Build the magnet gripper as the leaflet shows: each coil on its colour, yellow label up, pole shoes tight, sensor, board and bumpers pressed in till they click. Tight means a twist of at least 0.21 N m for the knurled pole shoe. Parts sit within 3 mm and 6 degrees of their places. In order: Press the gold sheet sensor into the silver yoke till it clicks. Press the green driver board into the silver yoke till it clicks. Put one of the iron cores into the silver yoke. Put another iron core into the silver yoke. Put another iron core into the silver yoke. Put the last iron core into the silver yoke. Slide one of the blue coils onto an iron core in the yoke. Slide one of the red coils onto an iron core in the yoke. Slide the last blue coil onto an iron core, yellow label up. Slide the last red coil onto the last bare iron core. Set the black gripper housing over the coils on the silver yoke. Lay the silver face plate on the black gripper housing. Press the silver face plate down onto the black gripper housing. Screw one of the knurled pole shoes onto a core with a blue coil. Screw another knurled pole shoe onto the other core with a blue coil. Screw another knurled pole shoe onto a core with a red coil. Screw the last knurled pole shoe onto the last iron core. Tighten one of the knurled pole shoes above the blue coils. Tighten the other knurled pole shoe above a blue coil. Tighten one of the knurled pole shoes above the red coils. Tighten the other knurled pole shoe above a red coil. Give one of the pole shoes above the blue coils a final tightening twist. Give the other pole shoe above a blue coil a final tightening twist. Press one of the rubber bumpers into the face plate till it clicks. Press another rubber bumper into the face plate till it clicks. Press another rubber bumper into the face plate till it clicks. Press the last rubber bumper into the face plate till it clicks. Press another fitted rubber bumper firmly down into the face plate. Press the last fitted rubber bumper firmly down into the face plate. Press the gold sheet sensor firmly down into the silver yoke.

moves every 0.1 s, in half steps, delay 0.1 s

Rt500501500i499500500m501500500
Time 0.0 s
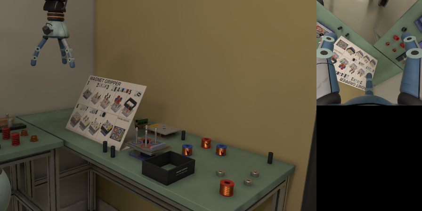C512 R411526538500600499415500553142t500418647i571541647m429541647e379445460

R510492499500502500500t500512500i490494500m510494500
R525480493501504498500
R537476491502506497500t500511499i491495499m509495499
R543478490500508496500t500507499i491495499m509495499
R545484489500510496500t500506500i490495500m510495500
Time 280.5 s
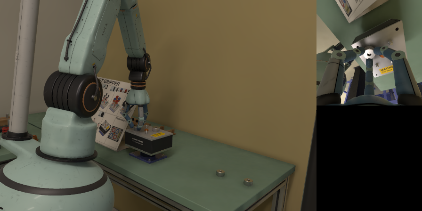C512 R487585545500600500596500474023t500480646i517510646m483510647e469454494

R502500501502608501500
R500502500499610502500
R500502500499610502500
R500502500500612500500
R500502500500604500500
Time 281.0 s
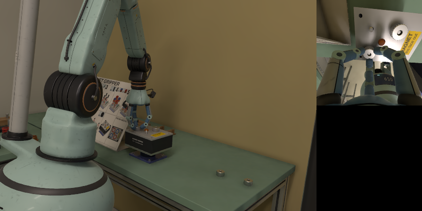C512 R487585545500600500517500401023t500480646i517510646m483510647e469454494

R501502498500566500500
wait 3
Rt500506497i492496496m508495496
Rt500501500i499500500m501500500
R500502500500496500500t500498500i502501500m498501500
R500500500500484500500t500496500i504502500m497502500
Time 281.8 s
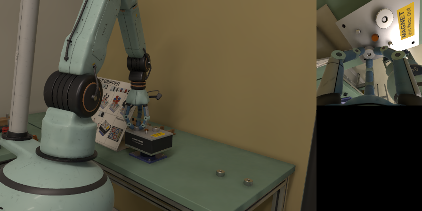C512 R487585545500600500487500401024t500479646i517510646m483510647e469454494

R500498500500446500500
R500496500500410500500
R500498500500392500500m498501500
R500500500498388499500i501501500m498501500
R500500500498390499500
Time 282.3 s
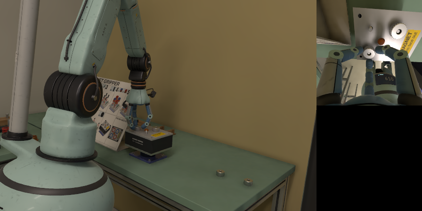C512 R487585545500600500545500411032t500476646i521512646m480512647e469454494

R500500500500390500500t500499501
R500500500500390500500
R500500500500388500500
R499500502500390500500
R500500500501390498500
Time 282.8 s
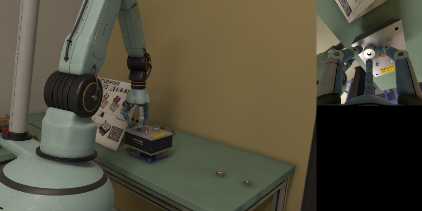C512 R487585545500600500600500504035t500474647i522513646m478513647e469454494

R500500500501388498500
R500500500498388499500
R500502500498390499500
R500502500498390499500
R500500500500392500500
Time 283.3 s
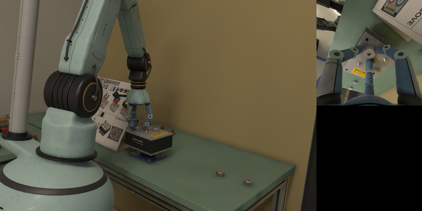C512 R487585545500600500545500589035t500474647i522513646m478513647e469454494

R500498500500390500500
R500500500501390498500
R500500500499390497500
R500500500499390497500
R500500500500390500500
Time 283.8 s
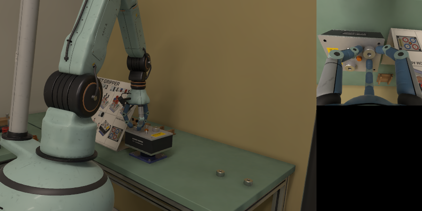C512 R487585545500600500455500589035t500474647i522513646m478513647e469454494

R500500500498388499500
R500500500499388497500
R500500500500390500500
R500500500500390500500
R500502500499388497500
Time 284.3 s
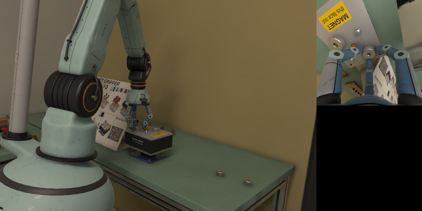C512 R487585545500600500400500495035t500474647i522513646m478513647e469454494

R500504500499390497500
R500504500500392500500
R502502501500398500500
R500500500500434500500
hold
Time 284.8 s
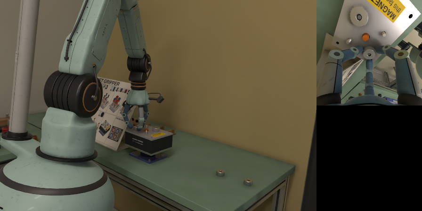C512 R487586545500600500448500414035t500474647i522513646m478513647e470454494

R500500500
hold
Rt500506500i497498501m505497500
hold
Rt500507500
R500500500500502500500t500502500i495497500m505497500
